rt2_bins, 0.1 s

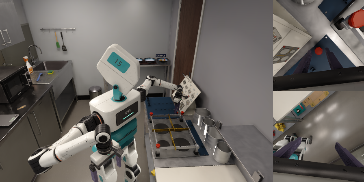R 330 -330 310, 0 0 -100, 0 -100 0, 128. L 147 714 41, 0 0 -100, 14 -99 0, 52. Base. Camera 781 -631 1046, -58 66 -47, 75 66 -1

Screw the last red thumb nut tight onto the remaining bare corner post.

0 128 128 128 128 128 128 0 128 129 124 128 128 128 151 128 128 128
